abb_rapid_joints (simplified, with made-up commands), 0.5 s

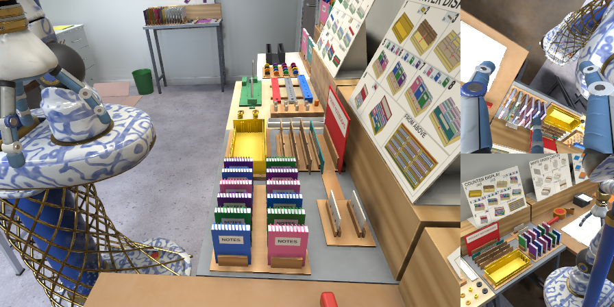R joints -8 -18 -60 124 -17 67 -133, 194 -267 305, 0 0 -100, 0 100 0, 142, tips 0 -82 147, 71 41 147, -71 41 147. Torso joints 574. Base. Camera 520 -653 507, -9 83 -55, 100 6 -6
MoveAbsJ [-8.0,-18.5,-59.9,124.0,-17.4,66.5,-133.4], v10, fine, tool0;
g_MoveTo 142.1;
Set_thumb [0.0,-81.8,146.7];
Set_index [70.7,40.8,146.7];
Set_middle [-70.7,40.8,146.7];
Set_torso [574.4];
Set_base [0.0,0.0,0.0];

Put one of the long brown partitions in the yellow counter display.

MoveAbsJ [-8.1,-18.3,-60.1,123.9,-17.3,66.5,-133.5], v80, fine, tool0;
Set_base [21.7,-29.4,0.1];
